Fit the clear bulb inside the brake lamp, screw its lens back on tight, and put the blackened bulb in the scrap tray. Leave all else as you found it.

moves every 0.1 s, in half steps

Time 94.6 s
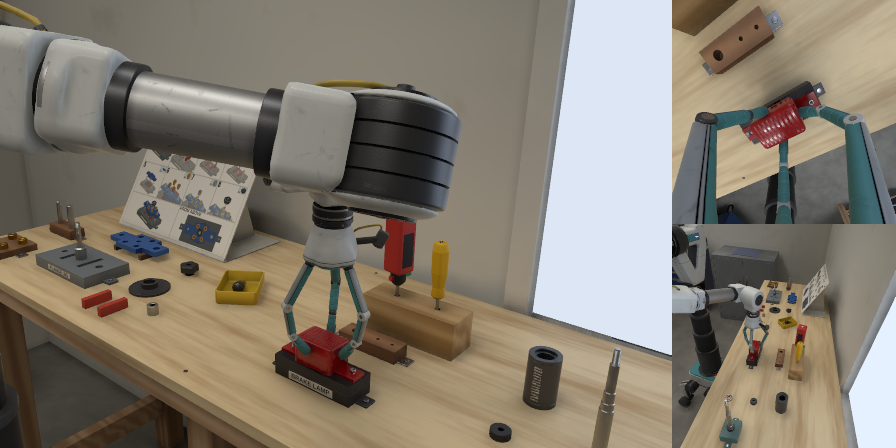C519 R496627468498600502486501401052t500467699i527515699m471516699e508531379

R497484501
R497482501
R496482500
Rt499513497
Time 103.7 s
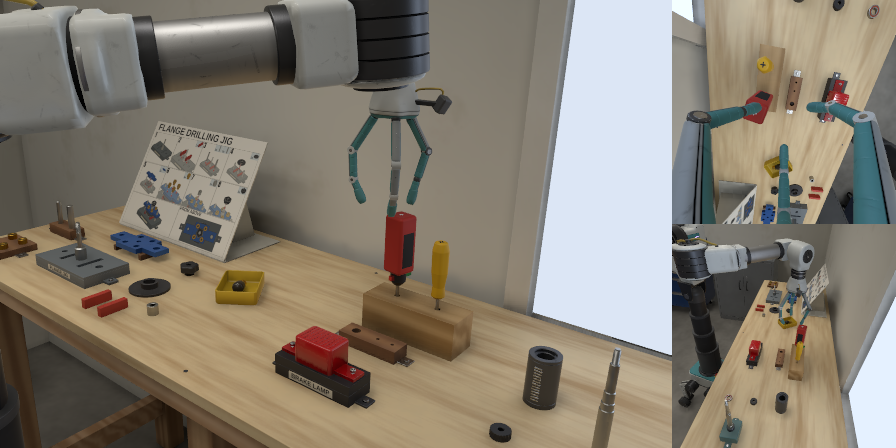C519 R521579506499600499413499450077t500456699i538522699m458524700e505509416

R540500563501528498500
R527500547501522498500
R514502528t500498500
hold
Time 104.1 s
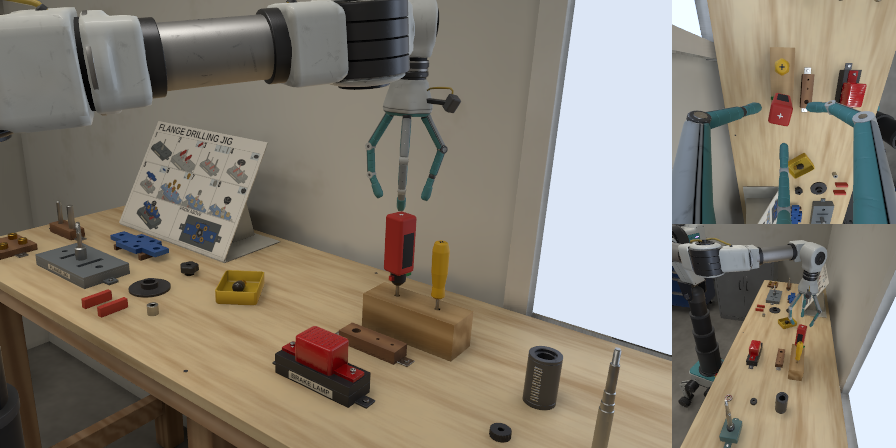C519 R527580515499600499407499462079t500454700i540523700m460523700e502510426

Ri500501500
hold
hold
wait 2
R498522505501486498500
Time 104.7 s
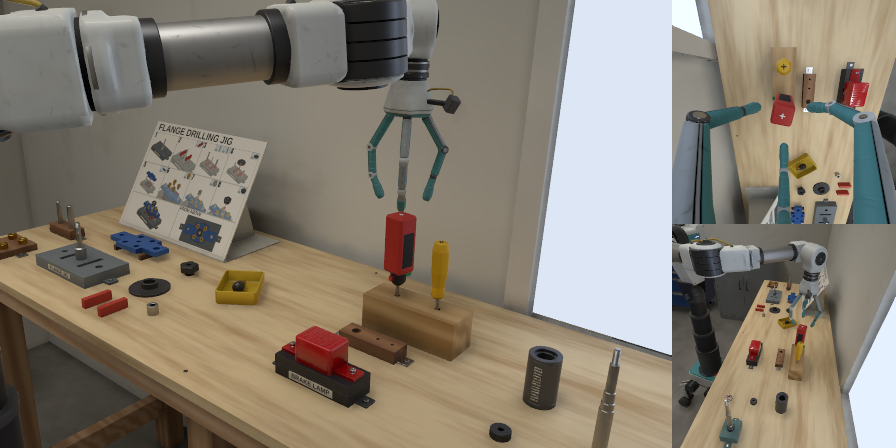C519 R528580515500600500407500463080t500454700i540523699m460523700e502510427

R497550512501474498500
R499586513500464500500e495544515
R502608510500464500500e495552515
R503622503500466500500
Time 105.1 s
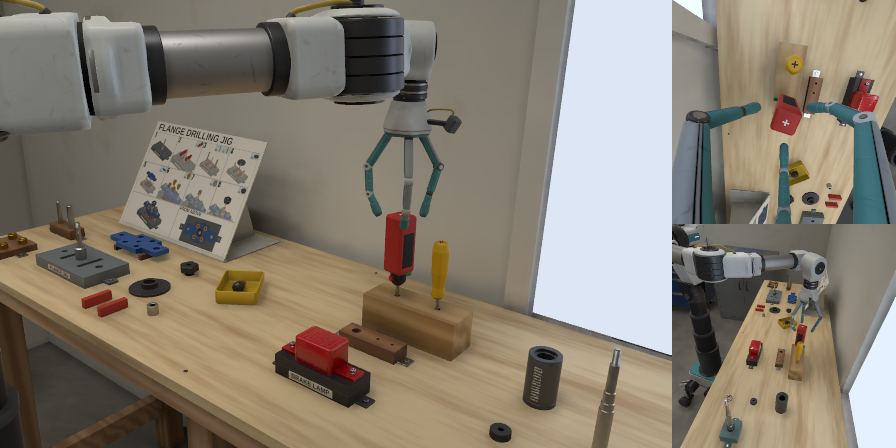C519 R528591517500600500414500448080t500454700i540523699m460523700e501515429

R504628502501470498500
R502622501501476498500
R500612500
R498592499
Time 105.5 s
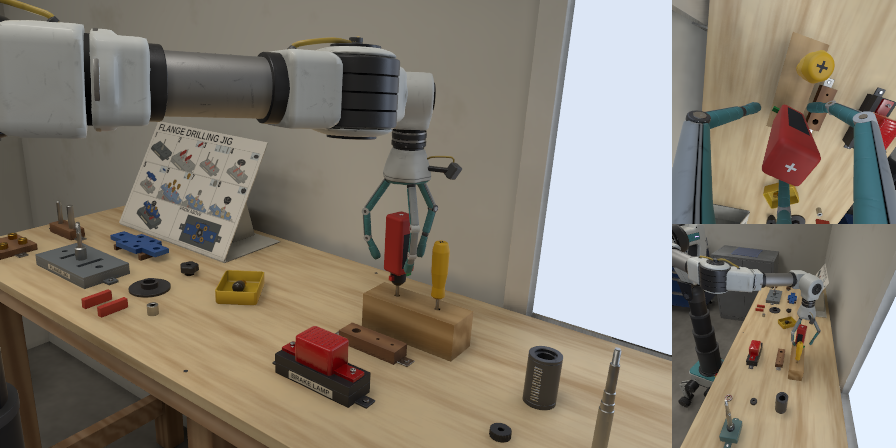C519 R529611517500600500423500437080t500454700i540523699m460523700e500526430

R496574498
R498554499e493526512
R497538501
R497522501
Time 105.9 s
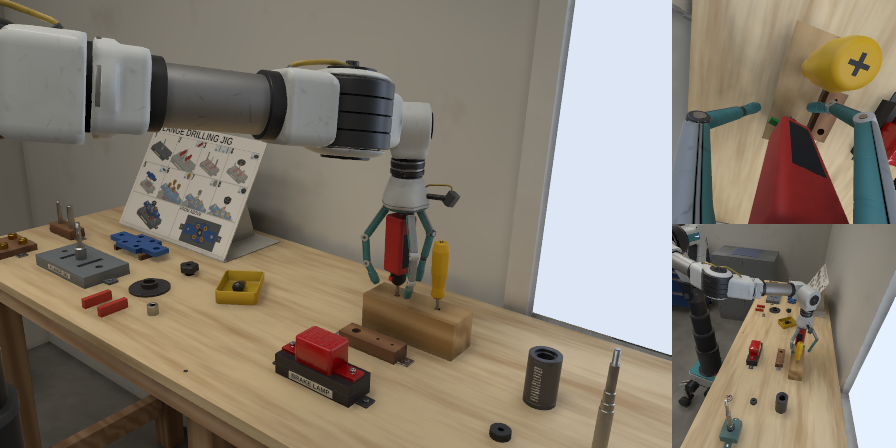C519 R529622517500600500423500436080t500454700i540523699m460523700e499531431

hold
R496502498
hold
hold
hold
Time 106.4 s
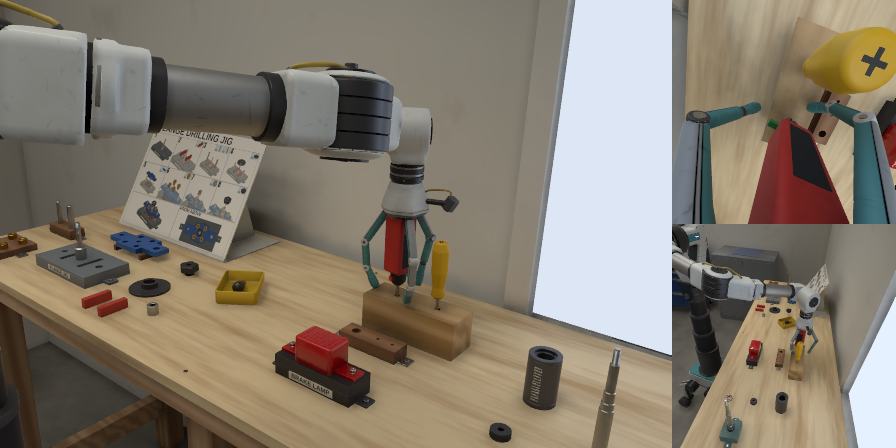C519 R529624517500600500423500436080t500454700i540523699m460523700e499532431

Rt500503500i498498500m503498500
Rt500508488i493496487m507496487
Rt500512477i490494477m511494476
Rt500512470i490494470m510494470
Rt500512480i491495480m509495480
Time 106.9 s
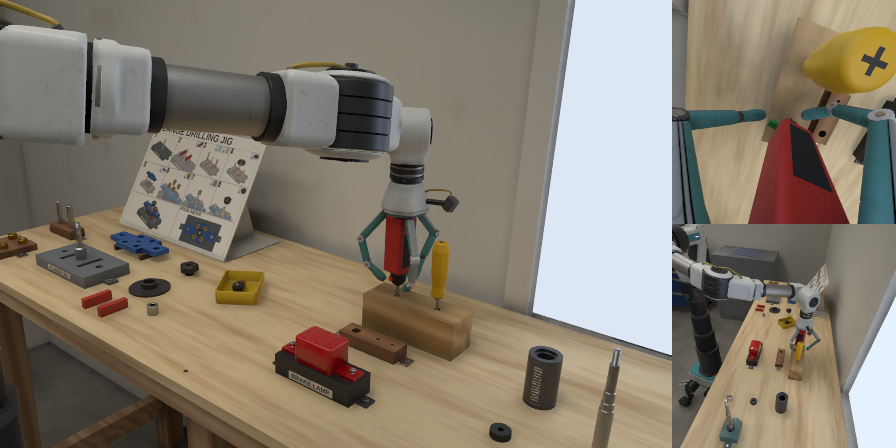C519 R529624517500600500423500436052t500467677i528516677m473516677e499532431

Rt500511490i491495490m508495490
Rt500511498i491495498m508495498
Rt500496500m510494500
Rt500501499i498498498m502499499
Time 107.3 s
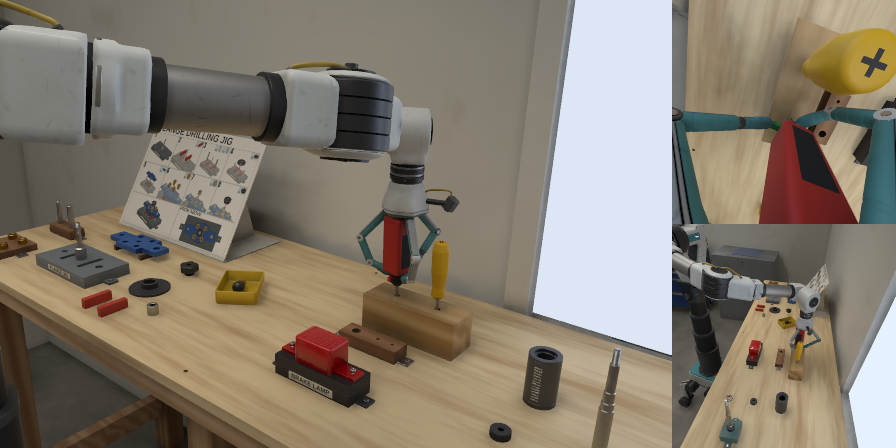C519 R529624517500600500423500436035t500476668i521513669m480511669e499532431

Rt500505496i494496496m505498496
Rt500510495i493498495
R497496501500498500500t500507497i493497496m506498496
Rt500504499
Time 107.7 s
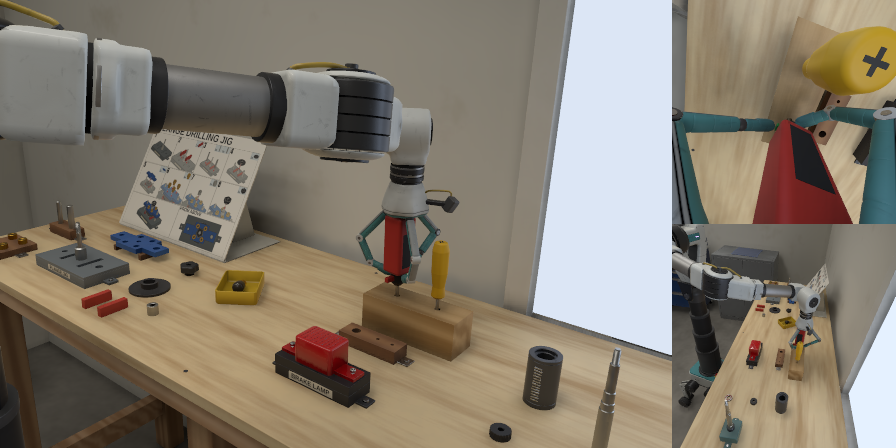C519 R529624517500600500423500436031t500481664i521511667m480510667e499532431

Rt500501500i493497497m507498497
Rt500499501i494498498m505499498
Rt500498501i496500499m503500499
hold
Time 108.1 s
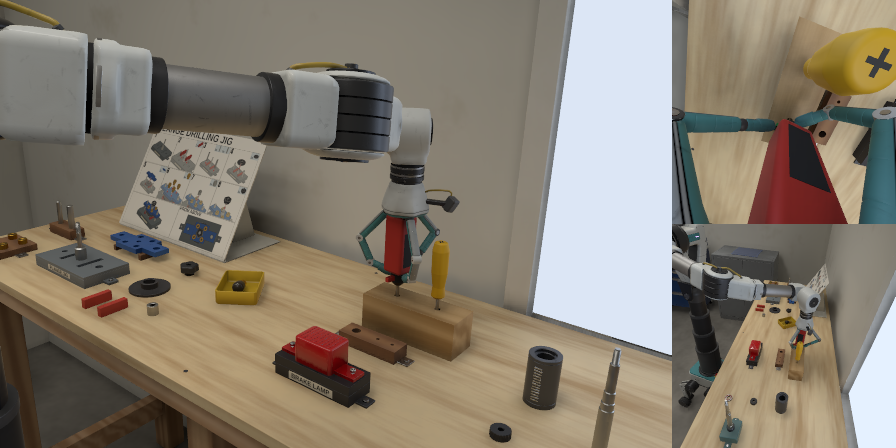C519 R529624517500600500424500436031t500480665i521510667m479510667e499532432

hold
Rt500501500i495499498m505499498
Rt500501499i494498497m506498497
Rt500502499
Ri493498497m507498497
Rt500497505i497500502m503500502
Rt500489514i504504512m495505512
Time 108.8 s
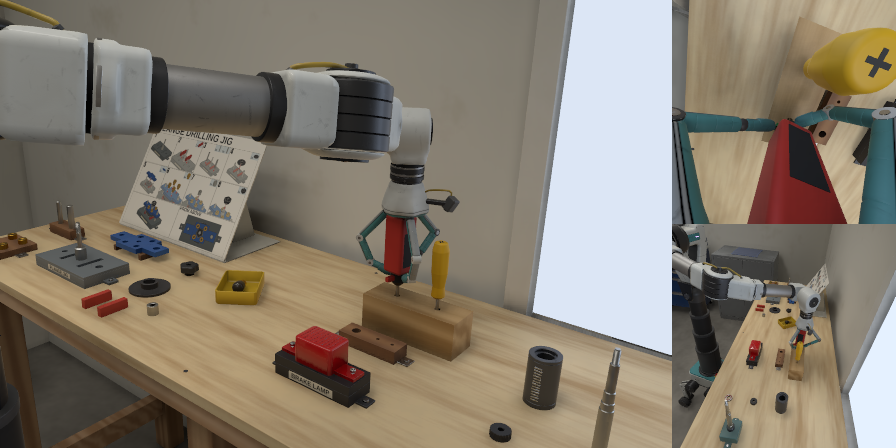C519 R529624517500600500424500436032t500479668i521510669m479510669e499532432

Rt500483519i506506514m493506514
Ri511508515m488508515
Rt500493506i508505507m492505507
Ri504502503m496502503
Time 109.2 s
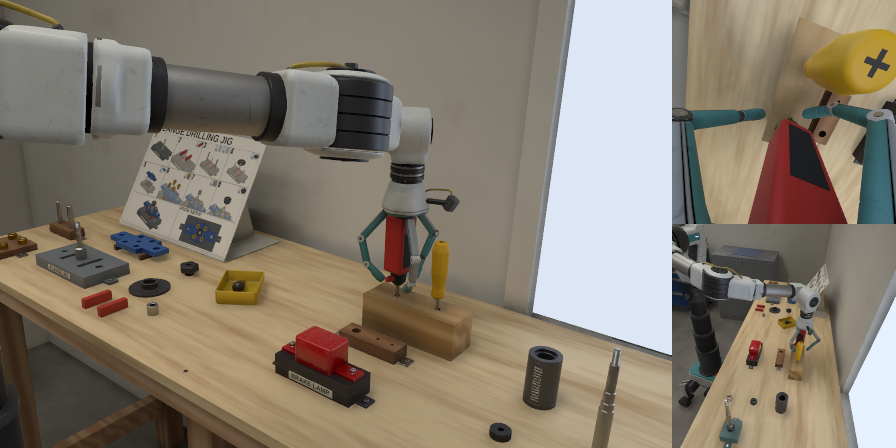C519 R529624517500600500424500436061t500464684i532519685m468519685e499532432

R495496498
R493494497
R491488496
R489484495500506500500
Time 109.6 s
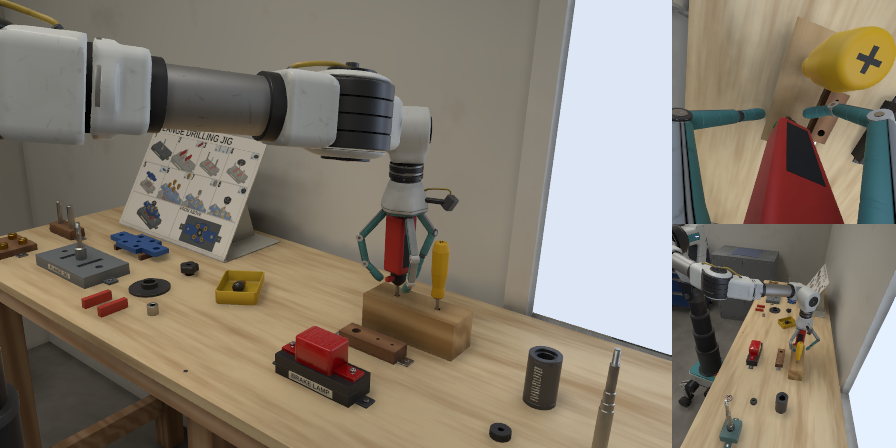C519 R528623517500600500424500436061t500463684i532519685m468518685e500531431

R489486495500528500500
R493490497500552500500
R495496498500570500500
R496500498500574500500
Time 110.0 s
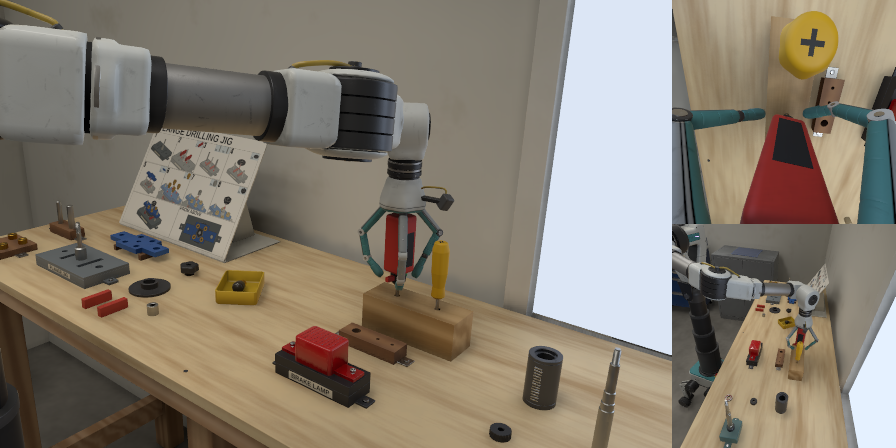C519 R528622516500600500409500459061t500463684i532519685m468518685e500531430

R496508498500554500500
R496512498
R496512498500512500500e498504510
hold
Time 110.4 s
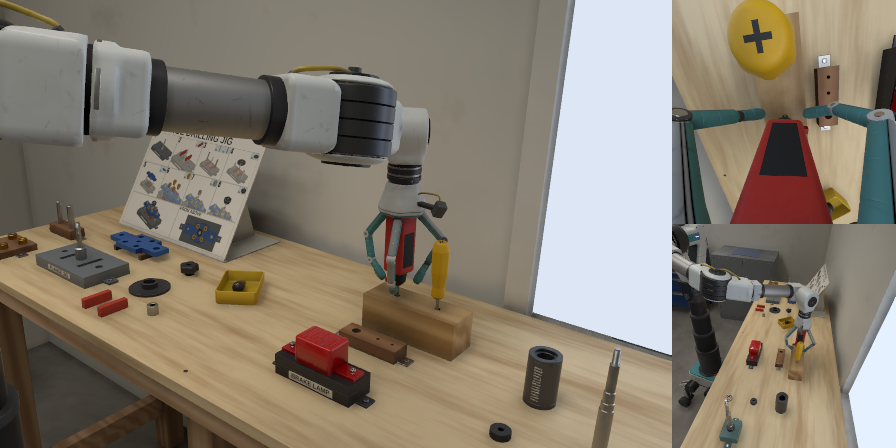C519 R528624516500600500403500476061t500463684i532519685m468518685e500532430

hold
hold
hold
Rt500506485i495497485m505497485
Rt500511483i490494483m510494483
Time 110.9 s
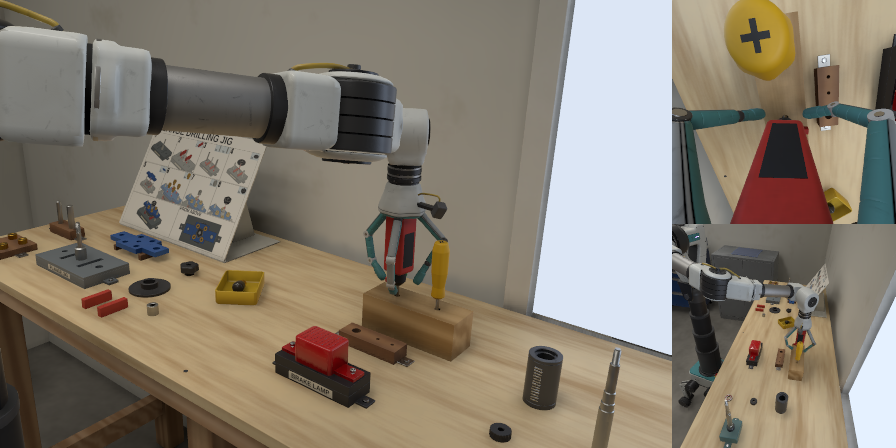C519 R528624516500600500403500477057t500465681i530517682m469517682e500532430

Rt500511486i490494485m510495485
Rt500510496i492495495m508495495
Rt500510499i492496499m508496499
Rt500501500i499500500m501499500
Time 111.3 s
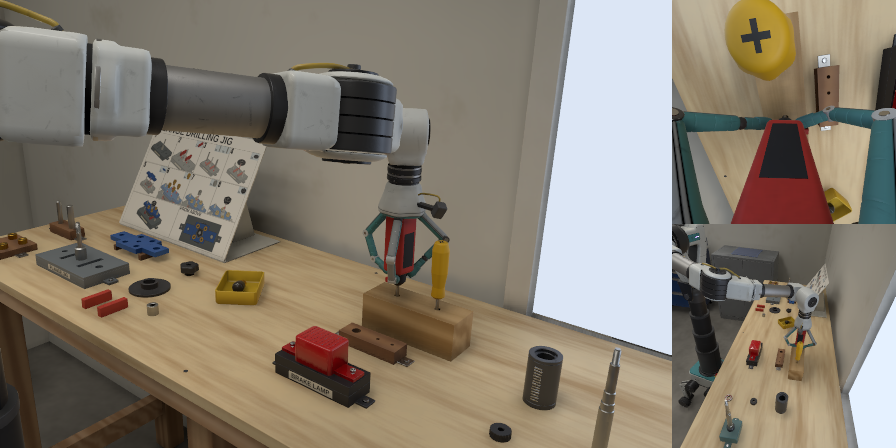C519 R528624516500600500403500477031t500479668i519511668m481511668e500532430

Rt500505496i493496496m506497496
Rt500509493i487492492m512493492
Rt500511493i487492492
Rt500511495i486492493m513493494
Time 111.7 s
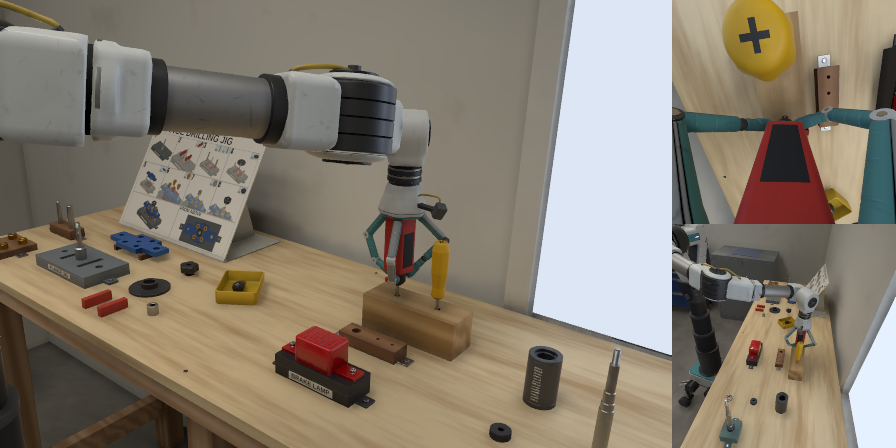C519 R528624516500600500403500476027t500481666i518510667m483509666e500532430

hold
Rm512494494
hold
hold
hold
hold
R496492500
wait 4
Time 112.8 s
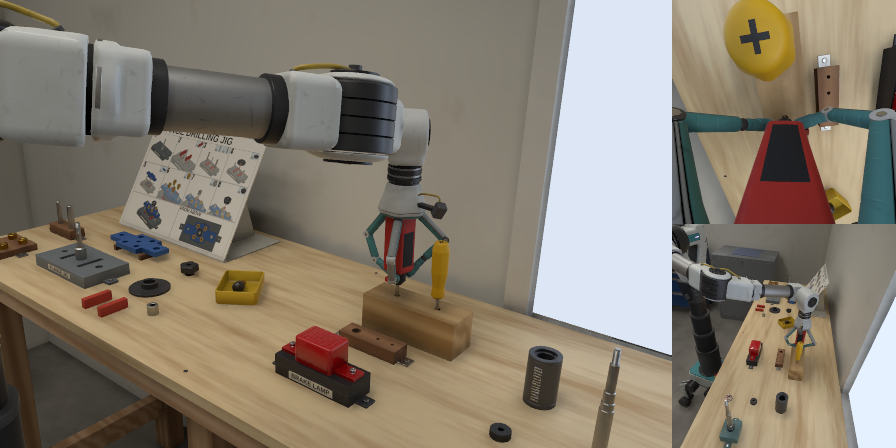C519 R528624516500600500403500477027t500481666i518510667m483509666e500532430

R496464500
R496432500m513495494
R497394501
R493374497i485491492
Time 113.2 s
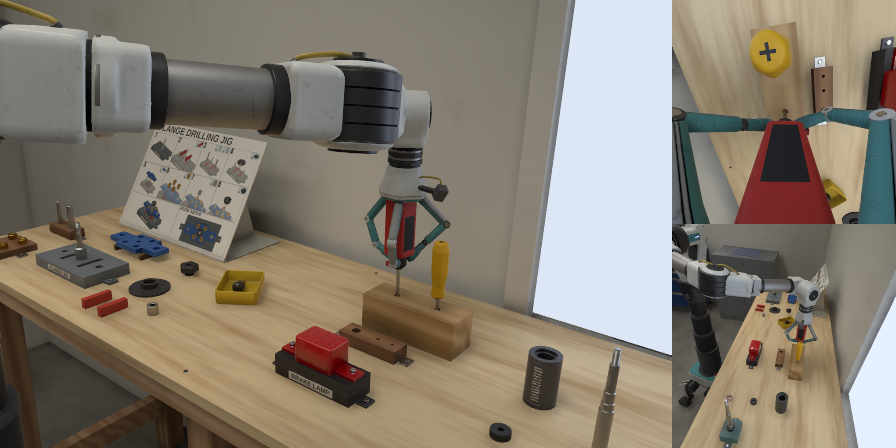C519 R528614516500600500403500476027t500481666i518510667m483510666e501528428

R474376484t500512494i484490491m515493492e515440470
R451392463t500513492i482489489m517492490e523442453
R422430439t500514492i481489488m518491490e528456427
R400462424
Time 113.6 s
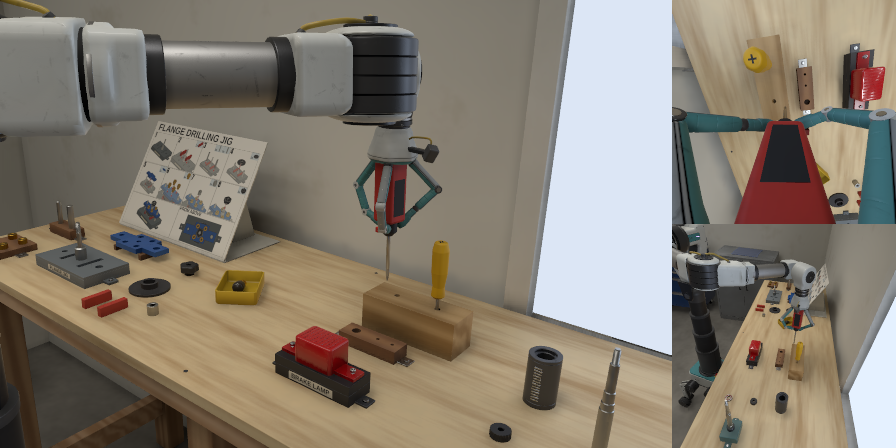C519 R520599511501600500403501477026t500481666i518510666m483509666e504519421

R387486413m518492490
R382494411
R380496410e516496418
R380496410
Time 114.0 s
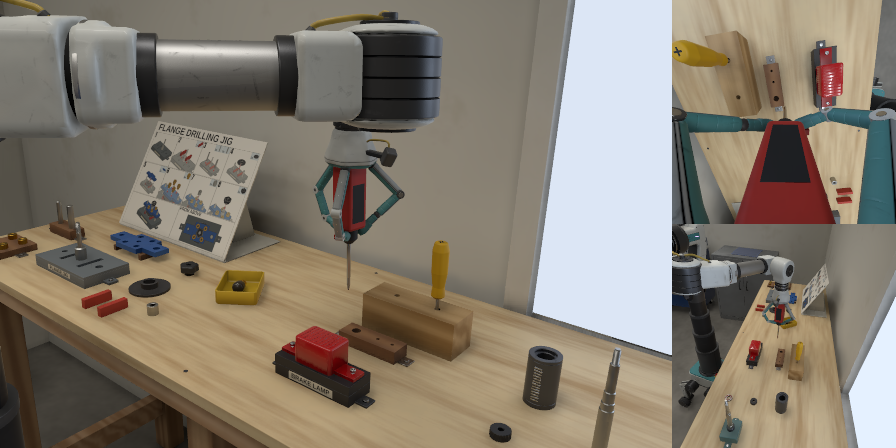C519 R502598496501600501403501476026t500481666i518510666m483509666e508518406

R382496411
R385500414
R402518429
R427538446
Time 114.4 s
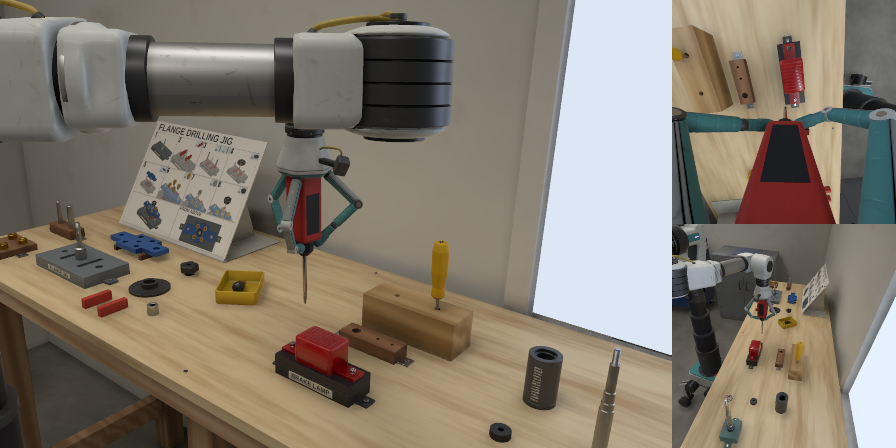C519 R485599483501600501403501476026t500481666i518510666m483509666e509518396

R456554470
R480554487e500526491
R491540496e500518496
R496522500e499506502
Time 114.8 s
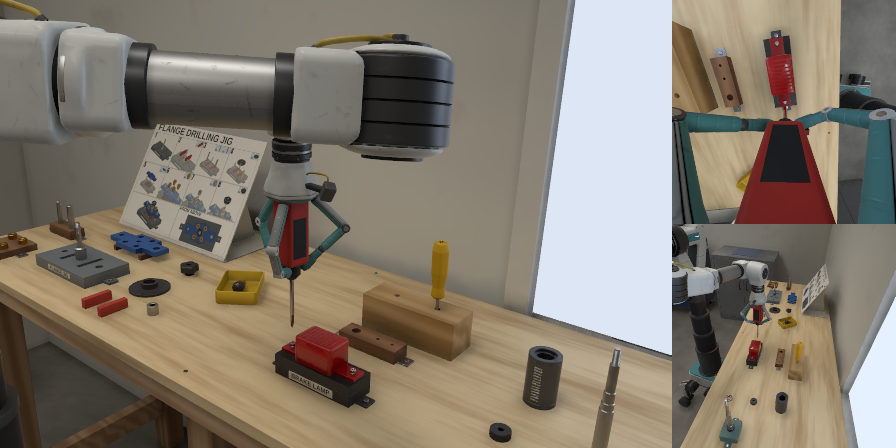C519 R481608480500600500403500477026t500481666i518510666m483509666e509522394

Re500504496
hold
hold
hold
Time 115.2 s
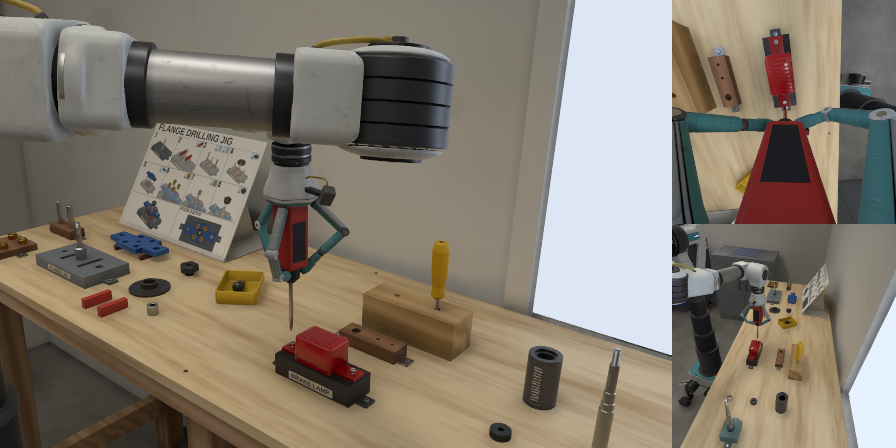C519 R481609480500600500403500476026t500481666i518510666m483509666e509523394

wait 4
R497498501
hold
hold
hold
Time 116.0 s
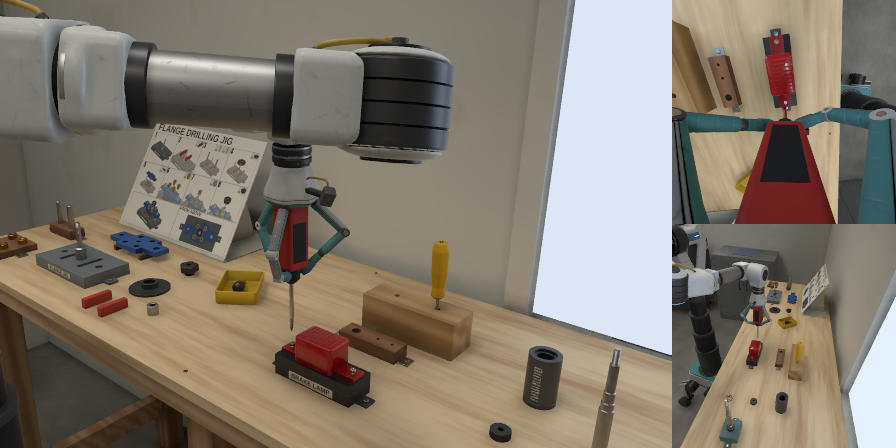C519 R481609480500600500403500476026t500481666i518510666m483509666e509523394

Rt500513493m519493490
hold
hold
R499506497
R500514496
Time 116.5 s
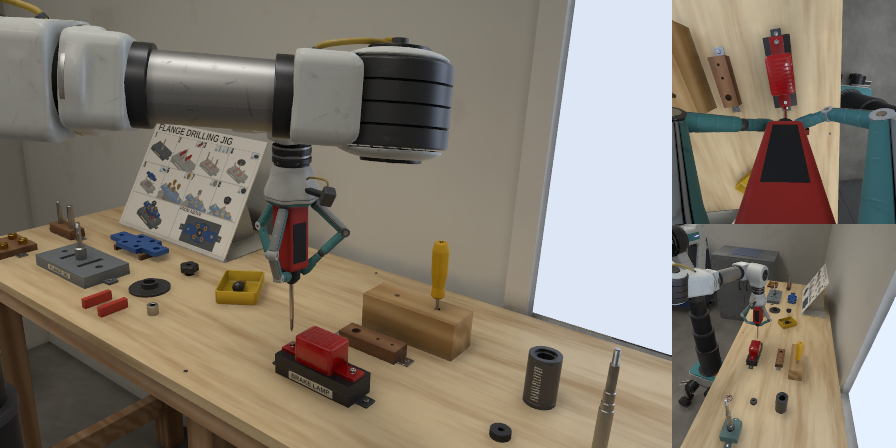C519 R481609481500600500403500476026t500481666i518510666m484510666e509523394

R500520496
R497518497
R496514498
R496512500
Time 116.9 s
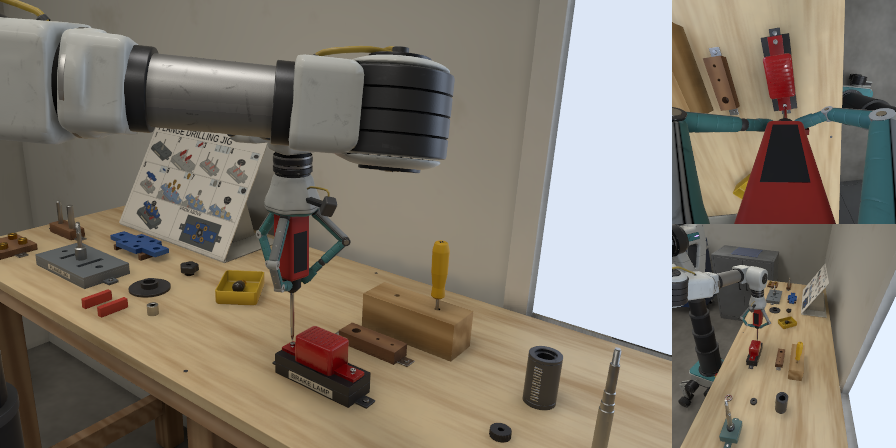C519 R482613480500600500403500476026t500481666i518510666m484510666e509525394

R497510501
R497510501
R497510501
R496510500
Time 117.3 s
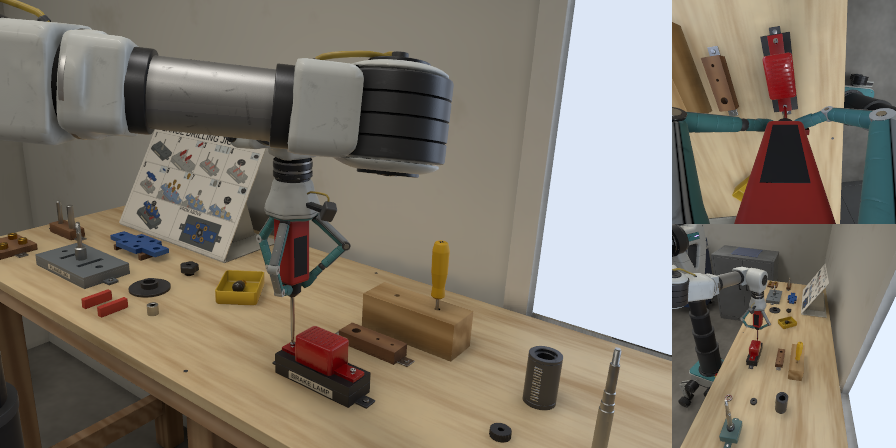C519 R482614480500600500403500477026t500481666i518510666m484510666e509526394

R496512498
hold
hold
hold
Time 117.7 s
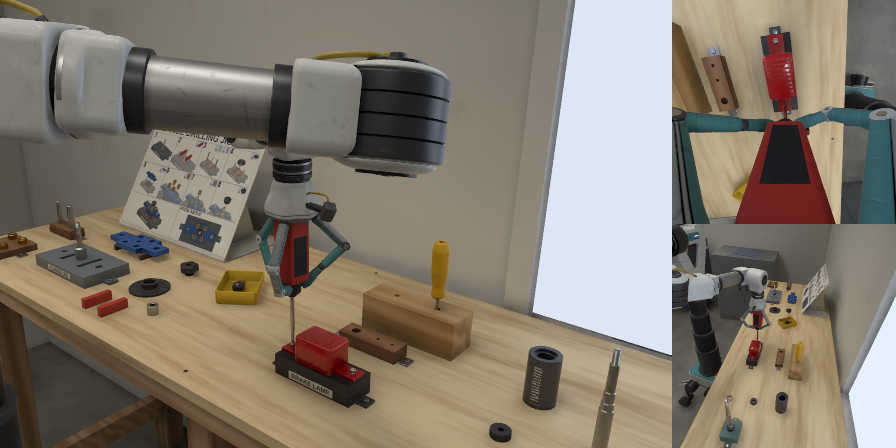C519 R482615480500600500403500476026t500481666i518510666m484510666e509526394

hold
hold
hold
hold
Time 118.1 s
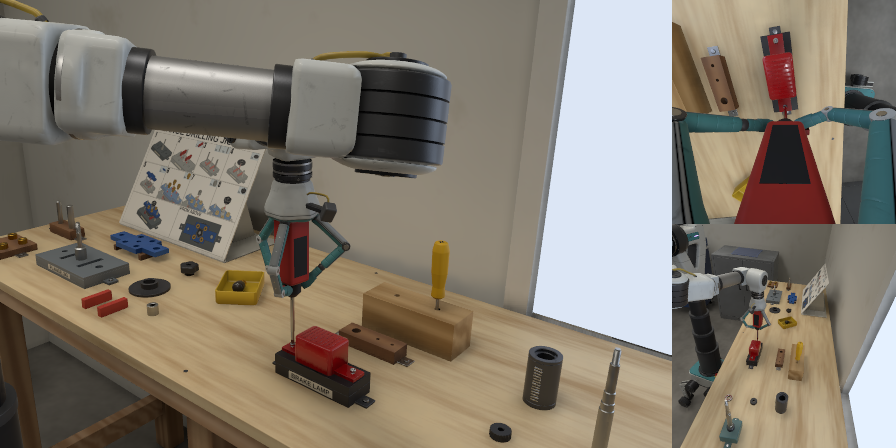C519 R482615480500600500403500476026t500481666i518510666m484510666e509526394

R496512498
hold
Rt500512494i480489488
hold
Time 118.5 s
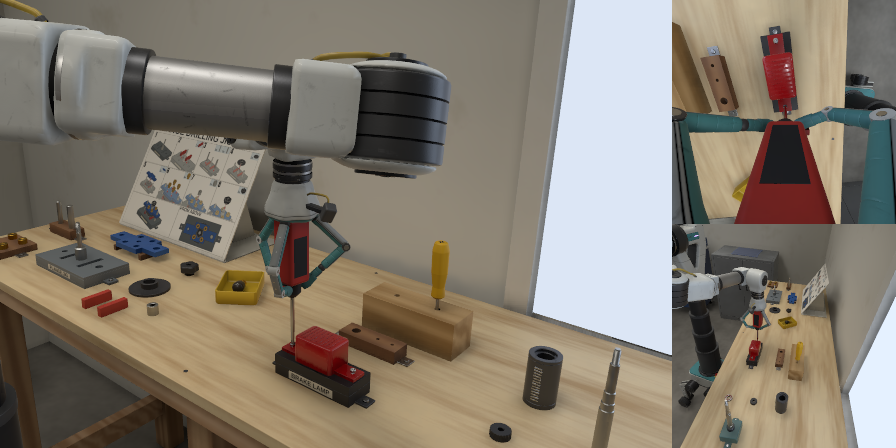C519 R482615480500600500403500476026t500481666i518510666m484510666e509526394

hold
R496512498
hold
hold
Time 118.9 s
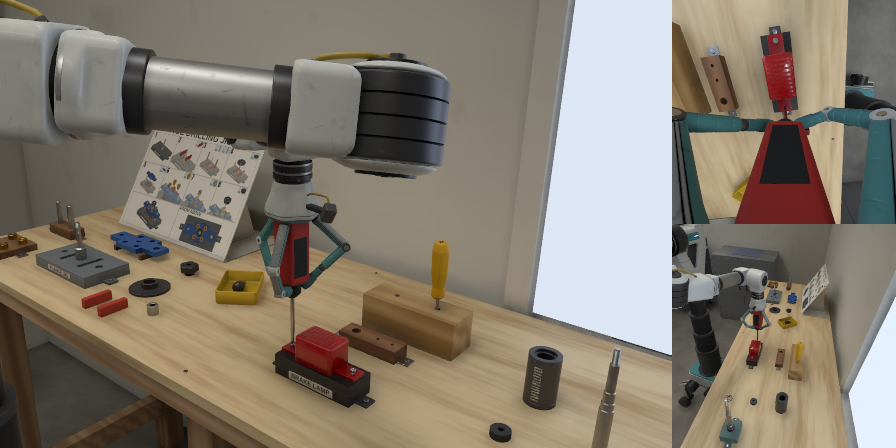C519 R482615480500600500403500476026t500481666i518510666m484510666e509526394

hold
R496512498
hold
hold
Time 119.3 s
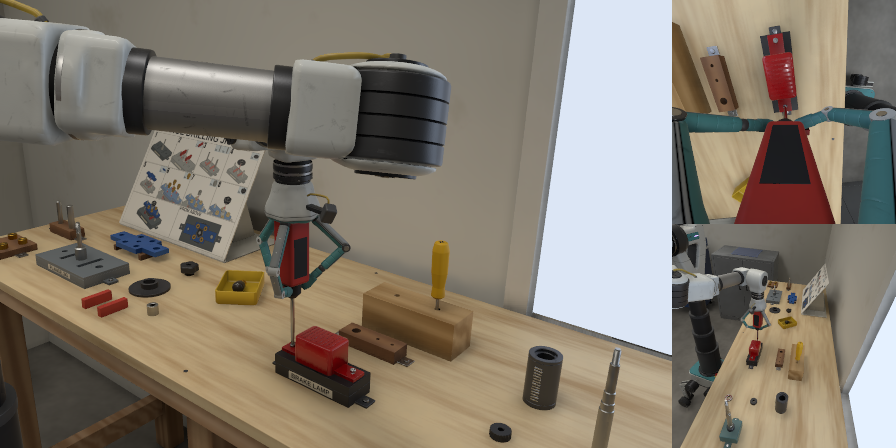C519 R482615480500600500403500476026t500481666i518510666m484510666e509526394

hold
hold
hold
hold
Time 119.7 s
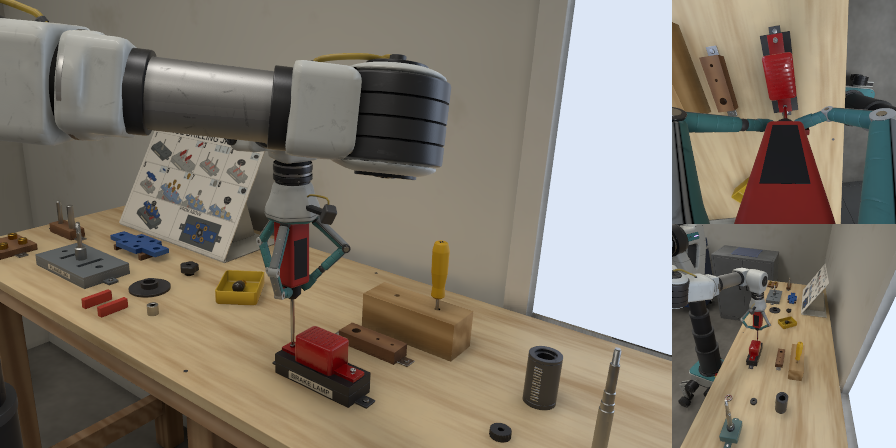C519 R482615480500600500403500476026t500481666i518510666m484510666e509527394

hold
hold
hold
R496510498t500511495i478491488
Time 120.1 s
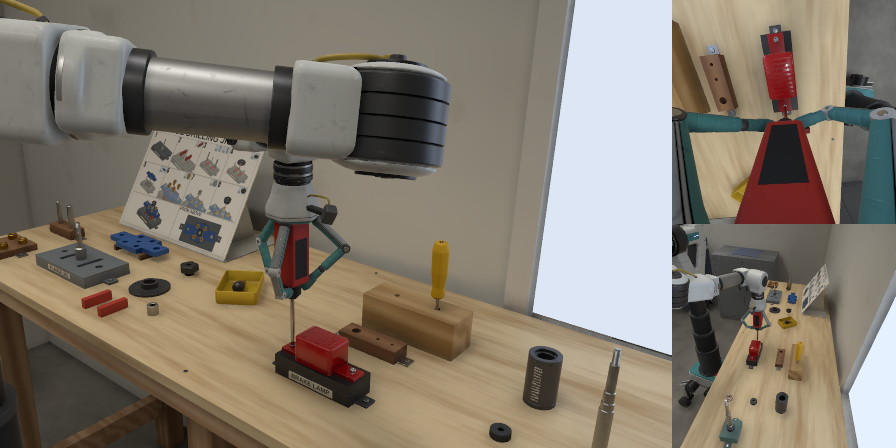C519 R482616480500600500403500476026t500482666i520509666m485511666e509527394

hold
Rt500511495i476492487m515490491
hold
Ri474494487m512488492
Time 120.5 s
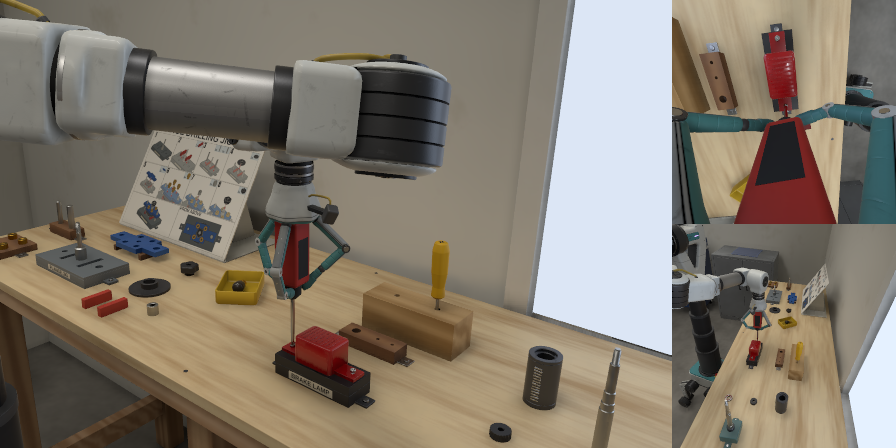C519 R482616480499600500403499475027t500482666i522508666m488513666e509527394

R497508497499504497500
Ri473495487m511488492
hold
hold
R497500497499496497500
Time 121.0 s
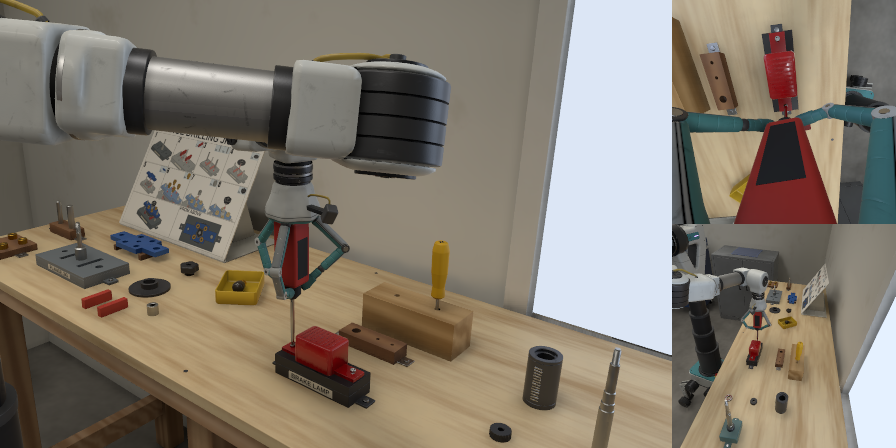C519 R482616480500600500403500474026t500482666i522508666m487512666e509527395

R497490497500488500500i473496487m511487492
R497476497500486500500
R499460497500488500500
R503430493
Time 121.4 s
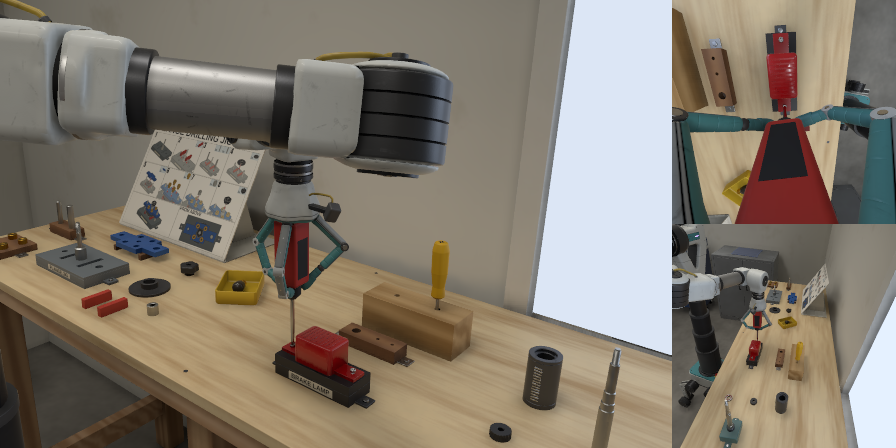C519 R482615480499600499406499467026t500481668i520509667m485511667e509526394

R515404487t500515490i479490488m516489489
R541400470
R564434443i483489489e500462421
R590476430e495482406
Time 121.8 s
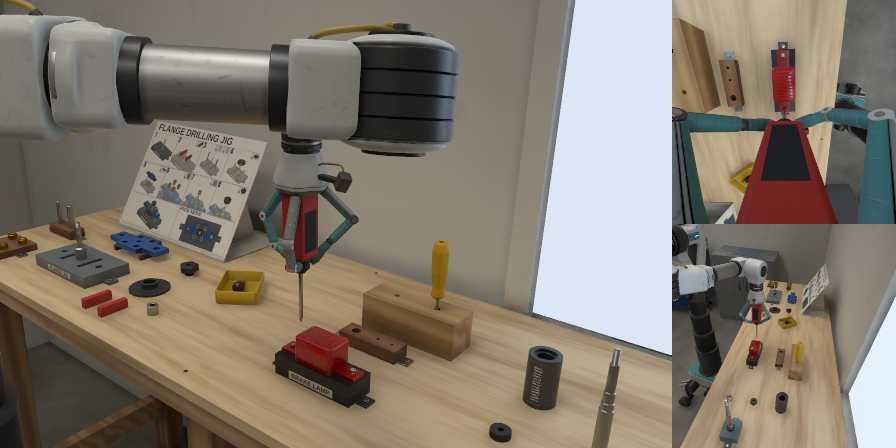C519 R487602476500600500406500466026t500481667i517510667m483509667e509520387

R600492426e492490405
R590506430
R572518440
R545532461
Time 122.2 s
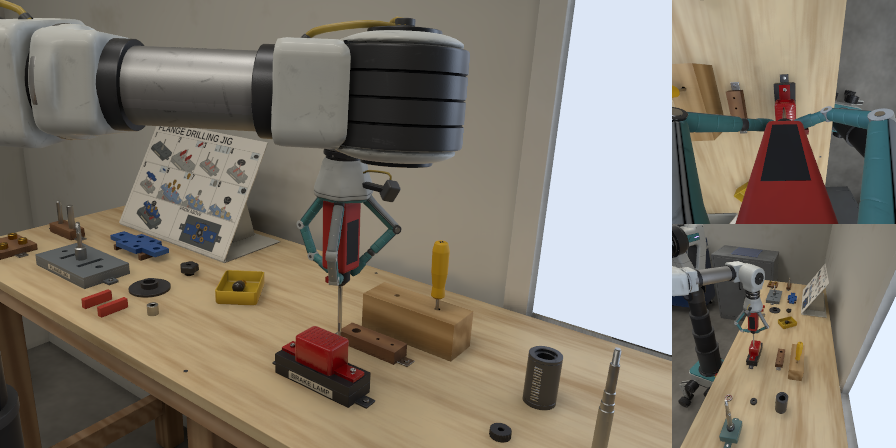C519 R502603464499600500406499466026t500481667i518510667m483509667e508519373

R521538481
R504532495
R497520501499500497500
Rt500514491m519492489
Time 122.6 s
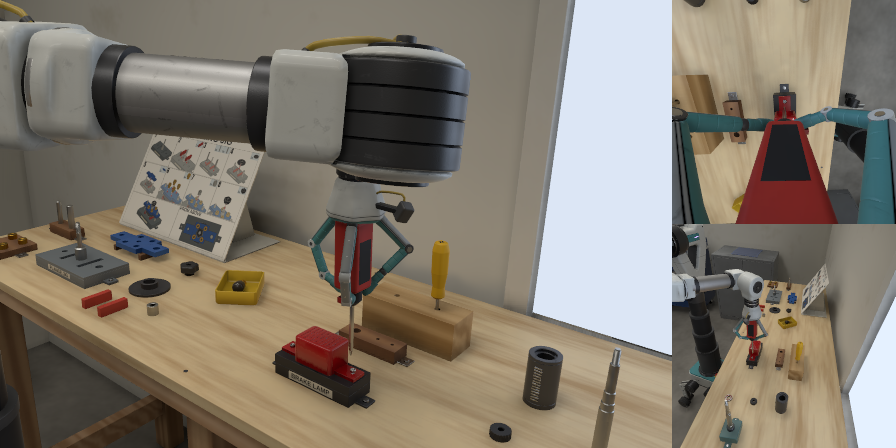C519 R505609461500600500406499467026t500481667i518510667m483509667e508522371

hold
hold
hold
hold
R501504494
